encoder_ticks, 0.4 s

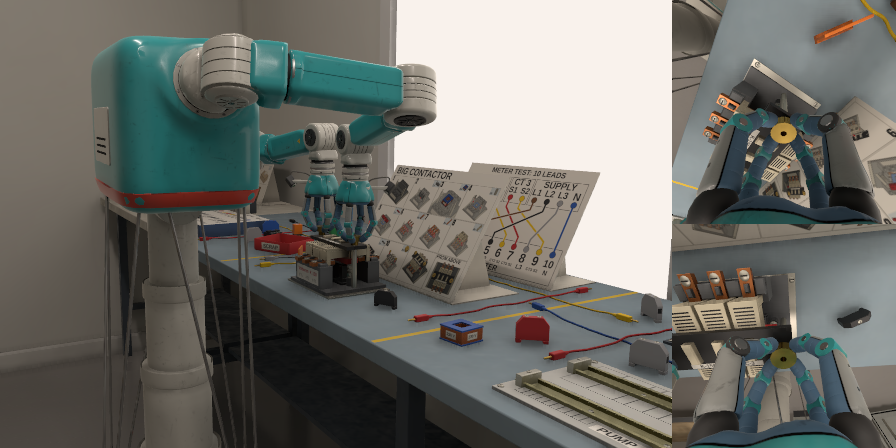R joints 82 29 -89 99 82 -74 -136, 390 -48 127, 0 0 -100, -73 -69 0, 22, tips 0 -18 122, 17 0 122, 0 17 122, -18 0 122. L joints 55 31 -59 108 -117 100 160, 383 104 129, 0 0 -100, 13 99 0, 22, tips 0 18 123, 19 0 123, 0 -17 122, -17 0 123. Torso joints 544. Base. Camera -297 -1329 381, 44 88 -15, 89 -45 0
2979,2373,1040,3178,2986,1206,504,22,0,-18,122,17,0,122,0,17,122,-18,0,122,2669,2402,1375,3275,721,3189,3873,22,0,18,123,19,0,123,0,-17,122,-17,0,123,544,0,0,2048

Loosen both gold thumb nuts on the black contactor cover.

2980,2372,1040,3178,2987,1206,505,20,0,-19,122,18,0,122,0,18,122,-19,0,122,2669,2403,1375,3276,721,3190,3872,22,0,19,123,20,0,123,0,-18,123,-18,0,123,544,0,0,2048
